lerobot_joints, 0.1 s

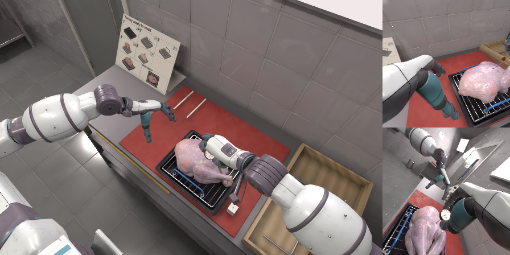R joints 116 36 -82 122 79 -38 10, 580 157 261, 18 36 -91, 13 91 39, 30, tips 22 31 153, 30 84 155, 6 80 154. L joints 136 96 -106 123 94 -50 33, 579 405 191, -1 -44 -90, -100 3 0, 118, tips 21 11 152, 30 -127 154, 6 -128 154. Torso joints 444. Base. Camera 240 -23 986, 44 35 -83, 63 -78 1
{"right_j1.pos": 116.1, "right_j2.pos": 36.3, "right_j3.pos": -81.9, "right_j4.pos": 121.8, "right_j5.pos": 78.6, "right_j6.pos": -38.1, "right_j7.pos": 9.5, "right_grip.pos": 26, "right_thumb_x.pos": 21.6, "right_thumb_y.pos": 31.0, "right_thumb_z.pos": 153.2, "right_index_x.pos": 29.8, "right_index_y.pos": 83.6, "right_index_z.pos": 154.7, "right_middle_x.pos": 5.9, "right_middle_y.pos": 80.2, "right_middle_z.pos": 154.1, "left_j1.pos": 136.3, "left_j2.pos": 96.2, "left_j3.pos": -106.2, "left_j4.pos": 122.7, "left_j5.pos": 94.5, "left_j6.pos": -50.0, "left_j7.pos": 32.7, "left_grip.pos": 100, "left_thumb_x.pos": 21.3, "left_thumb_y.pos": 11.4, "left_thumb_z.pos": 152.3, "left_index_x.pos": 29.8, "left_index_y.pos": -127.4, "left_index_z.pos": 154.3, "left_middle_x.pos": 5.6, "left_middle_y.pos": -127.5, "left_middle_z.pos": 154.3, "t1.pos": 444.4, "forward.pos": 0.0, "left.pos": 0.0, "turn_left.pos": 0.0}

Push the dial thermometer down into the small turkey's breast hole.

{"right_j1.pos": 115.6, "right_j2.pos": 36.1, "right_j3.pos": -82.1, "right_j4.pos": 121.7, "right_j5.pos": 77.6, "right_j6.pos": -37.7, "right_j7.pos": 9.7, "right_grip.pos": 13, "right_thumb_x.pos": 23.3, "right_thumb_y.pos": 48.8, "right_thumb_z.pos": 149.2, "right_index_x.pos": 29.8, "right_index_y.pos": 70.6, "right_index_z.pos": 150.7, "right_middle_x.pos": 6.3, "right_middle_y.pos": 75.5, "right_middle_z.pos": 152.4, "left_j1.pos": 136.3, "left_j2.pos": 96.2, "left_j3.pos": -106.2, "left_j4.pos": 122.7, "left_j5.pos": 94.5, "left_j6.pos": -50.0, "left_j7.pos": 32.7, "left_grip.pos": 99, "left_thumb_x.pos": 21.4, "left_thumb_y.pos": 12.3, "left_thumb_z.pos": 152.6, "left_index_x.pos": 29.9, "left_index_y.pos": -128.2, "left_index_z.pos": 154.2, "left_middle_x.pos": 6.3, "left_middle_y.pos": -127.5, "left_middle_z.pos": 154.3, "t1.pos": 444.5, "forward.pos": -0.1, "left.pos": 0.0, "turn_left.pos": 0.0}
